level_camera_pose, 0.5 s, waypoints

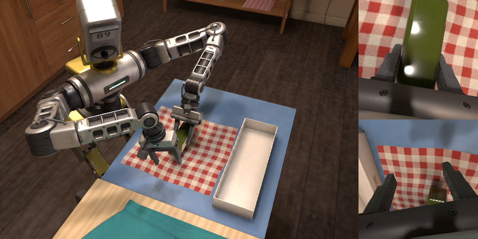R -38 833 703, 27 96 0, -95 26 19, 70. L 9 915 881, -23 82 -52, -91 0 40, 48. Base. Camera 1726, 0 68 74, 100 0 0
R491708426527596500405526519070 L502729470477582448409500540048 B500500500

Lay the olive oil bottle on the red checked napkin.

R491708426528596500406527519070 L502731470477582448409500541038
